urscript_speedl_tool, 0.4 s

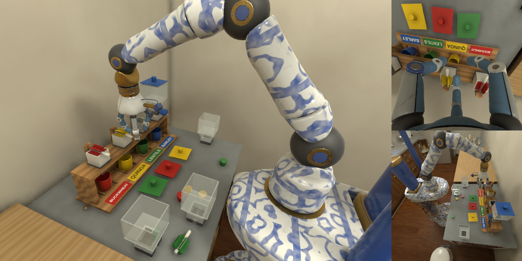R -178 370 595, 3 99 14, -70 13 -71, 44, tips 0 -30 147, 26 15 147, -26 15 147. Base. Camera 609, 4 51 86, 100 -7 0

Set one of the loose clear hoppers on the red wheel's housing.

speedl(in_tool([0.143, -0.026, 0.017, 0.00, 0.01, 0.73]), a=5)
rq_move(176)
set_thumb([0.000, 0.000, 0.000])
set_index([0.000, 0.000, 0.000])
set_middle([0.000, 0.000, 0.000])
set_base([0.000, 0.000, 0.000])
